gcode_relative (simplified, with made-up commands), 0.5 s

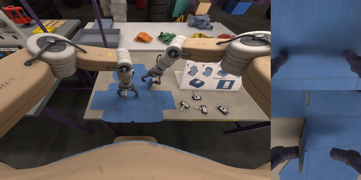R 507 -92 53, 16 28 -95, -5 96 28, 40, tips 0 -29 131, 0 28 131. L 418 49 18, 7 -1 -100, 0 100 -1, 90, tips 0 54 146, 0 -53 146. Base. Head 0 55. Camera 93 -1 550, 57 0 -82, 0 -100 0

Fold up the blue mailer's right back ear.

T1 G91 G1 X-0.4 Y57.0 Z-11.4 A3.9 B-4.7 C0.7 S39.8
T2 G91 G1 X0.1 Y0.4 Z0.0 A0.0 B0.0 C0.0 S75.4
